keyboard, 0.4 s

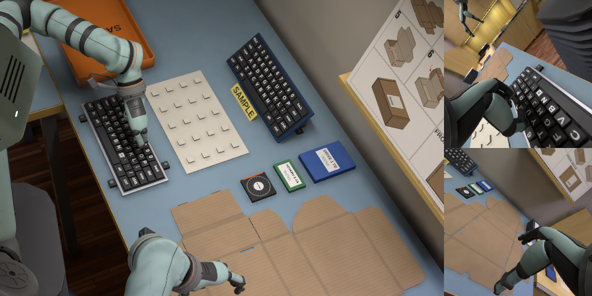R 61 1190 570, 0 100 0, 97 0 26, 81, tips 13 -10 103, 18 89 104, 3 90 105. L -99 1358 1019, 1 100 1, -43 0 90, 6, tips 14 -25 90, 15 -50 92, 5 -37 57. Base. Camera 1393, 6 80 60, 100 -7 0

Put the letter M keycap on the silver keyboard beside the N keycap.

L> a25 f17 s21 x3
